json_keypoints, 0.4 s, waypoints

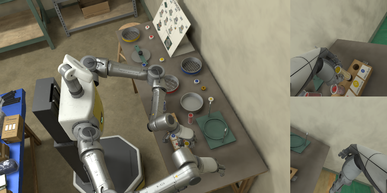R 622 -451 302, 0 0 -100, 100 0 0, 104, tips 9 -10 133, 25 112 135, 7 113 135, -11 113 131. L 577 -223 120, 0 0 -100, -97 24 0, 20, tips 16 -32 134, 26 -69 135, 6 -68 135, -11 -46 60. Base. Camera 428 -920 1597, -2 58 -81, 99 -10 -10
{"right": {"points": [622.5, -450.9, 422.2, 560.4, -450.9, 302.3, 684.1, -450.9, 302.1], "thumb": [8.8, -10.0, 133.1], "index": [24.9, 112.2, 134.9], "middle": [6.5, 112.7, 135.3], "ring": [-11.4, 113.1, 131.3]}, "left": {"points": [576.6, -223.0, 240.2, 557.5, -218.2, 120.2, 596.1, -227.6, 120.2], "thumb": [15.6, -32.4, 133.9], "index": [26.0, -68.7, 134.8], "middle": [6.2, -68.1, 134.9], "ring": [-11.1, -46.4, 60.0]}, "base": [0.0, 0.0, 0.000]}

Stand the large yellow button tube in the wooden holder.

{"right": {"points": [622.5, -450.7, 422.1, 560.4, -451.0, 302.3, 684.1, -451.0, 302.0]}, "left": {"points": [574.4, -221.1, 227.8, 562.3, -217.9, 107.8, 586.6, -223.8, 107.9], "thumb": [14.6, -50.4, 128.9], "index": [24.4, -60.2, 133.0], "middle": [6.0, -59.9, 131.8], "ring": [-11.1, -46.5, 60.0]}}
